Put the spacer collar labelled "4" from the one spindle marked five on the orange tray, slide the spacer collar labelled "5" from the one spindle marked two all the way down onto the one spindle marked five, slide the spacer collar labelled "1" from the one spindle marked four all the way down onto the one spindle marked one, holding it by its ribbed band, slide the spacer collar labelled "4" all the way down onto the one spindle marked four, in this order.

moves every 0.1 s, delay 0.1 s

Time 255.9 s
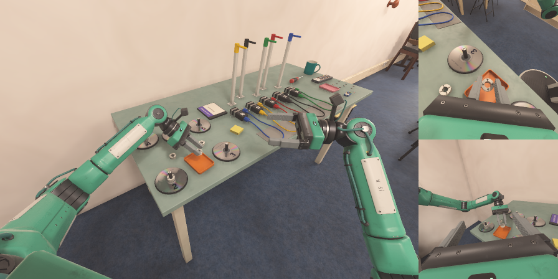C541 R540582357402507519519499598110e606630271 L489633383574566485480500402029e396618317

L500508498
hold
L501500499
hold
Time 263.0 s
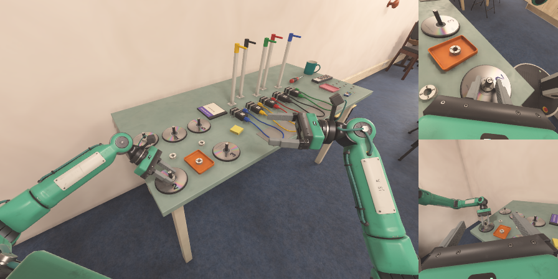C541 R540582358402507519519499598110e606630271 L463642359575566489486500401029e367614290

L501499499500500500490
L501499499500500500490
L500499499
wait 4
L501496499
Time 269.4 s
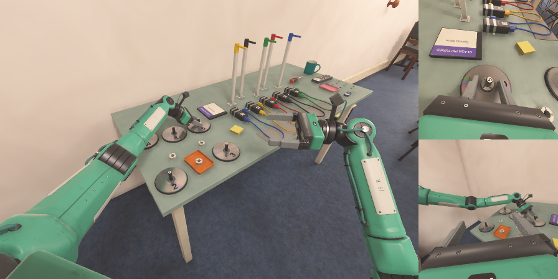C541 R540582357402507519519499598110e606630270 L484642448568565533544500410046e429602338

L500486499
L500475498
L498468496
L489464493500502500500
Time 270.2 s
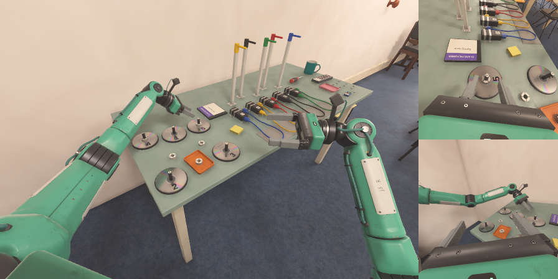C541 R540582357402507519519499598110e606630271 L471624442570565529539500408046e412601335

L452498476500506500503
L451499476500506500500
L452499476499506500500
L451499476499506500500
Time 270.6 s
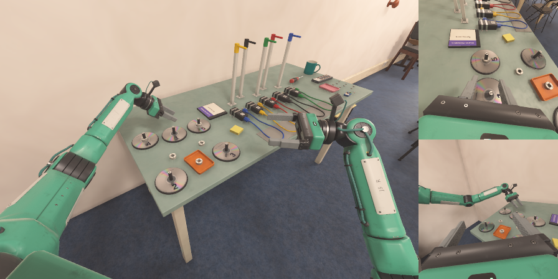C541 R540582357402507519519499598110e606630271 L450624432571566524531500405049e398603328

L452499477500506500500
L454500478500505500500
L457499479500505500500
L462499481500504500500
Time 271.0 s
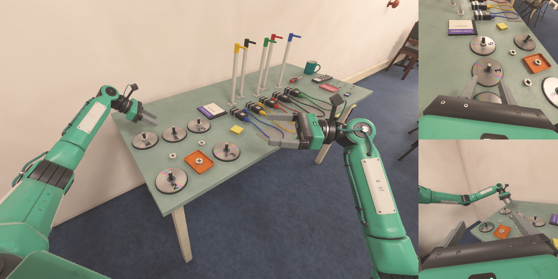C541 R540582357402507519519499598110e606630271 L431624423573566519524501403049e387603321

L466500483500503500500
L471502485499503500500e487495492
L475504487e489495494
L481507490500502500500
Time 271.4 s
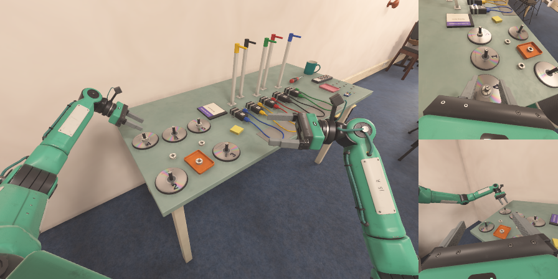C541 R540582357402507519519499598110e606630271 L419625417574566515521500402049e380601316

L487508493
L493508495
L498506497
L500503498
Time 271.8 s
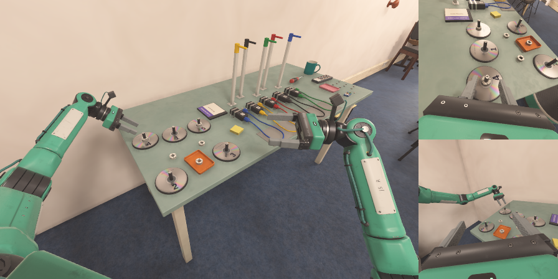C541 R540582357402507519519499598110e606630271 L415629415574566515520500402049e378602314

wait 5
L501498499
hold
hold
L501498499
hold
hold
hold
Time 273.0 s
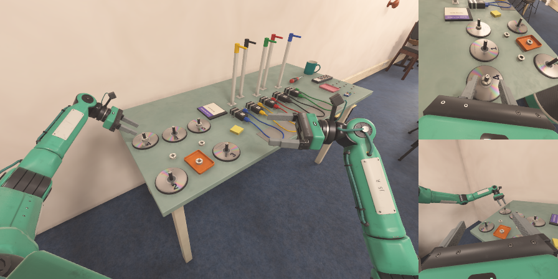C541 R540582357402507519519499598110e606630271 L415629416574566515519500402049e379602314

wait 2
L504503500
L507508501
L512516502
L515521502
L514521501
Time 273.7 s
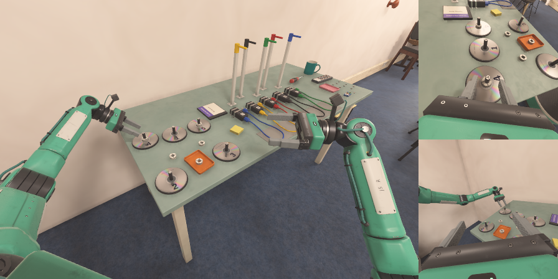C541 R540582357402507519519499598110e606630271 L418634417574566515519500402049e381605315

L511518500
L506512500
L503506499
L501501499
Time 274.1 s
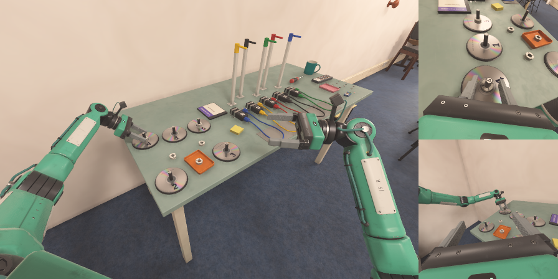C541 R540582357402507519519499598110e606630271 L422641417574566515519500402049e383607316

hold
L501498499500500500460
L501498499500500500460
L501499499500500500465
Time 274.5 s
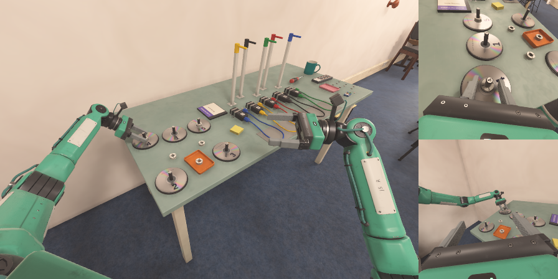C541 R540582357402507519519499598110e606630271 L422642417574566515519500402034e384607316

hold
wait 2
L501495499
L501490499
L501483499
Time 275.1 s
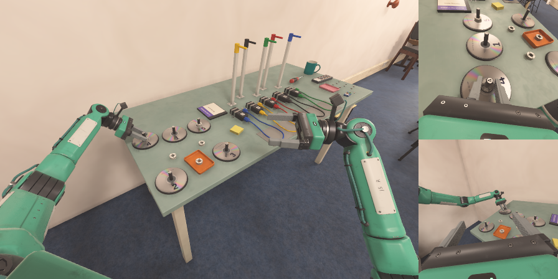C541 R540582357402507519519499598110e606630271 L422641417574566515519500402028e384607316

L501477498
L500471498
L503468500
L516472505500498500500
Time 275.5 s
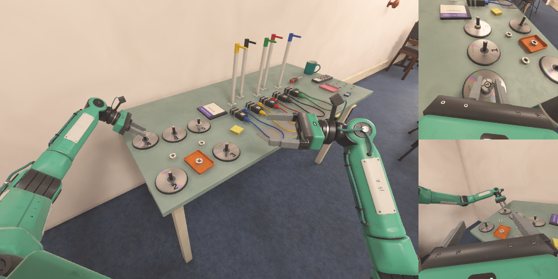C541 R540582357402507519519499598110e606630271 L422633417574566515519500402028e382605316

L532479511500497500500
L541488514500496500500
L543493515e522499516
L540498513501497500500
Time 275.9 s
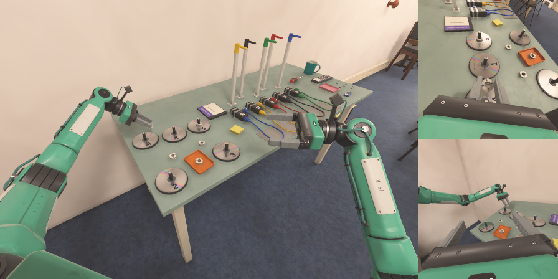C541 R540582357402507519519499598110e606630271 L433624422573566517523500403028e386603320

L536499512501497500500
L530501510
L526503509500498500500
L520506506
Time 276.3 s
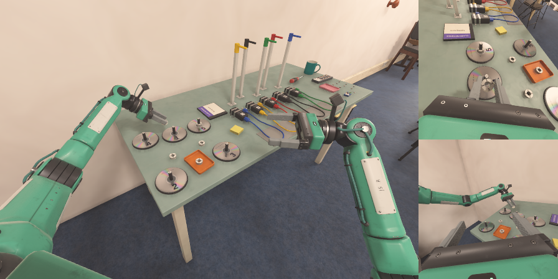C541 R540582357402507519519499598110e606630271 L449625428573566520526500403028e396604326

L515508504
L508507501
L504505500500499500500
L502503499
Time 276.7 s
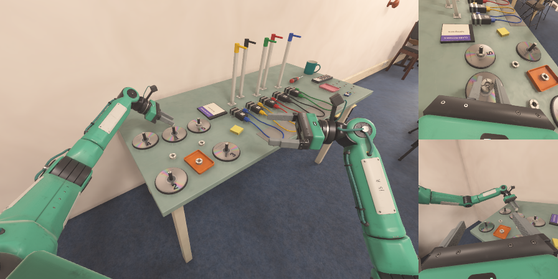C541 R540582357402507519519499598110e606630271 L454628430573566521528500404028e399605327

hold
hold
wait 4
L502500498
L504501498
